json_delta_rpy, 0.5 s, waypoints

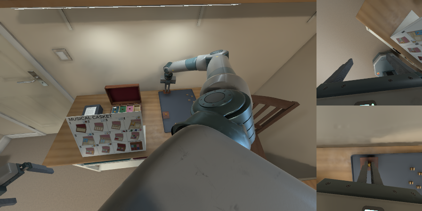R 513 -678 57, 7 -9 -99, -81 -59 0, 12. L 530 287 190, 0 0 -100, 0 -100 0, 128. Base. Head -50 52. Camera 104 -62 769, 39 -47 -79, -77 -64 0

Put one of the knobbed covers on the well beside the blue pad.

{"right": {"position": {"x": 8.3, "y": 133.1, "z": 24.9}, "rotation": {"roll": 1.7, "pitch": 1.1, "yaw": -32.5}, "grip": 0.00}, "left": {"position": {"x": 0.1, "y": 0.6, "z": 0.1}}, "base": {"forward": 0.0, "left": -0.2, "turn_left": 0.0}}
